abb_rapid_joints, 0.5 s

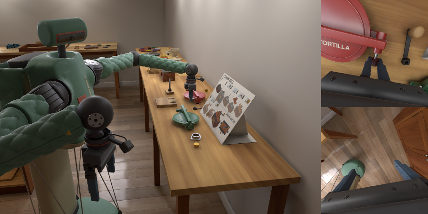R joints -55 83 76 120 97 -110 24, 495 -628 245, 0 0 -100, 0 -100 0, 110. L joints 71 80 -75 108 86 -88 -137, 658 571 42, 0 0 -100, 27 -96 0, 17. Torso joints 616. Base. Camera 760 -1178 717, -17 91 -39, 98 17 -1
T_ROB_R: MoveAbsJ [-54.6,82.6,75.9,119.6,96.8,-110.3,24.0], vmax, fine, tool0;
T_ROB_R: g_MoveTo 110.0;
T_ROB_L: MoveAbsJ [71.3,80.4,-74.7,108.2,86.2,-87.5,-136.6], vmax, fine, tool0;
T_ROB_L: g_MoveTo 16.6;
Set_torso [615.5];
Set_base [0.0,0.0,0.0];

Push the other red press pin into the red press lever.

T_ROB_R: MoveAbsJ [-54.5,82.5,75.9,119.7,96.8,-110.3,24.0], vmax, fine, tool0;
T_ROB_L: MoveAbsJ [71.4,78.7,-74.2,105.5,85.9,-88.0,-137.8], vmax, fine, tool0;
T_ROB_L: g_MoveTo 0.0;
